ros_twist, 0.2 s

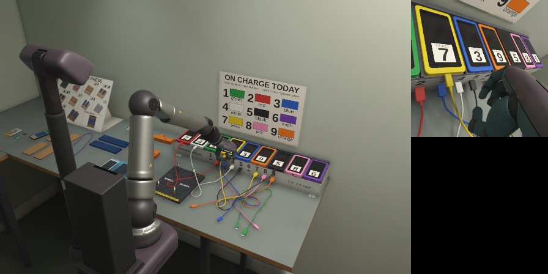R 600 -57 912, -1 0 -100, 74 -67 0, 6, tips 18 32 106, 18 62 108, 6 44 74, -10 40 66, -21 39 60. Base. Camera -618 -636 1802, 76 43 -49, 49 -87 0

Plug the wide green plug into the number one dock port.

twist: {linear: {x: -0.048, y: -0.042, z: -0.001}, angular: {x: 0.02, y: 0.00, z: 1.07}}
gripper: {position: 0.006}
thumb: {thumb_x: 0.000, thumb_y: 0.000, thumb_z: 0.000}
index: {index_x: 0.000, index_y: 0.000, index_z: 0.000}
middle: {middle_x: 0.000, middle_y: 0.000, middle_z: 0.000}
ring: {ring_x: 0.000, ring_y: 0.000, ring_z: 0.000}
little: {little_x: 0.000, little_y: 0.000, little_z: 0.000}
cmd_vel: {linear: {x: 0.000, y: 0.000}, angular: {z: 0.00}}
